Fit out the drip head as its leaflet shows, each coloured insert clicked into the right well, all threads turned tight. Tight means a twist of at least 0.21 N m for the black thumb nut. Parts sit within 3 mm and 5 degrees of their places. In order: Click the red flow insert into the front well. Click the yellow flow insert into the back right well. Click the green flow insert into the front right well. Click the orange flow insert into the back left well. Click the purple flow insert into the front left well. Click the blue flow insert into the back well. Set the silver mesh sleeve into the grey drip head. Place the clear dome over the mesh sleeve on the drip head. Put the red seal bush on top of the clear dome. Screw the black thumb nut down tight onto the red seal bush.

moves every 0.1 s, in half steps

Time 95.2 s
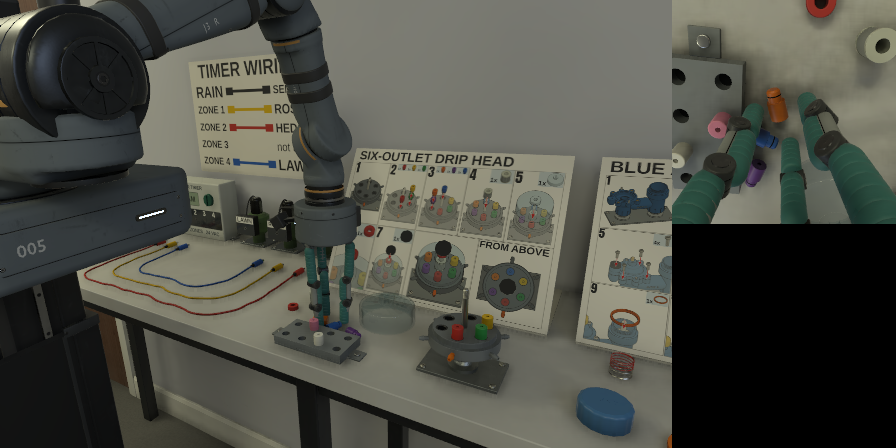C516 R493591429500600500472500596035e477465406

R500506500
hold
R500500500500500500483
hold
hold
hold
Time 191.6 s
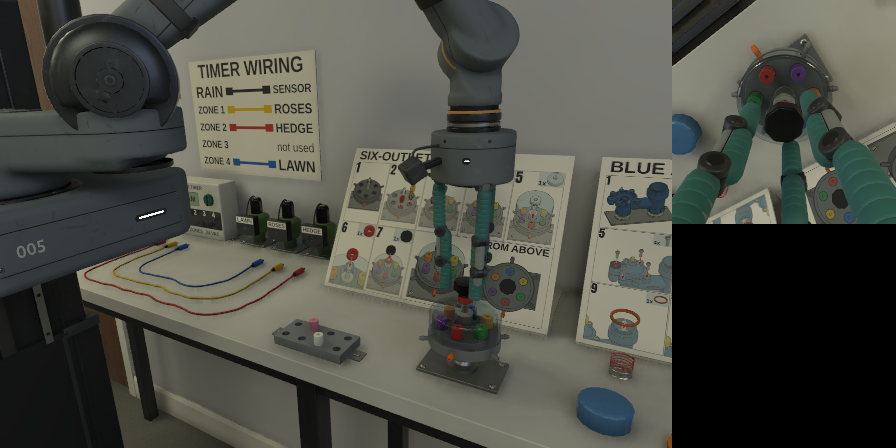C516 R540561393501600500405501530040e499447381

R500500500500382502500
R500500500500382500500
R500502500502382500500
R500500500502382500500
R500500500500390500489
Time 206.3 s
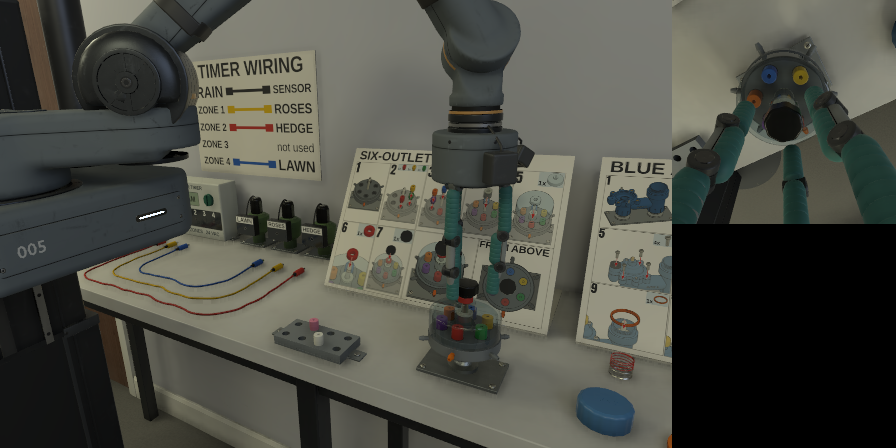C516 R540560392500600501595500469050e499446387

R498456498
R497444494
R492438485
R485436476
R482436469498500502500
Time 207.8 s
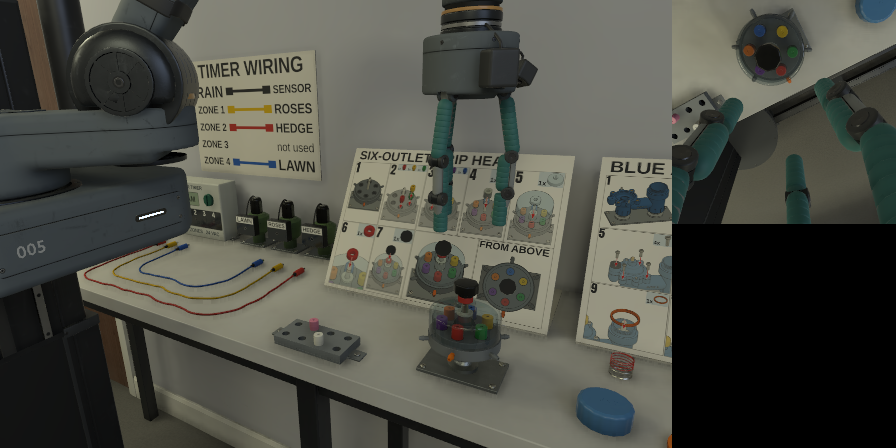C516 R535535384500600501595500469070e484433379

hold
hold
hold
hold
hold
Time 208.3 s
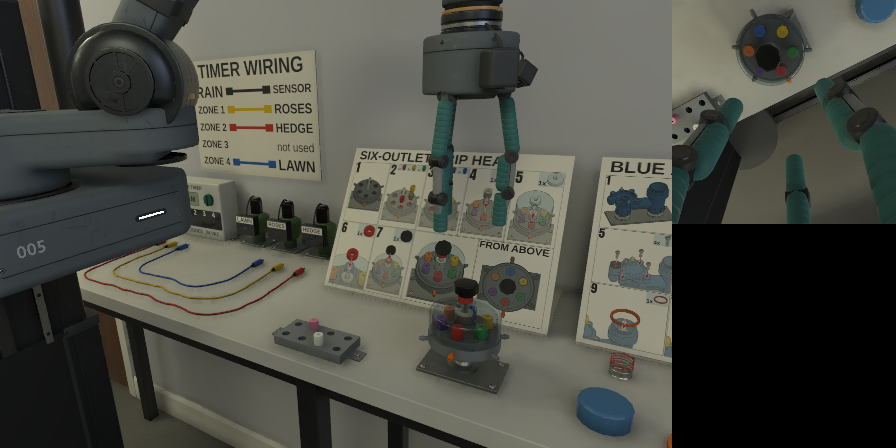C516 R535535384500600501595500469070e484433380

done
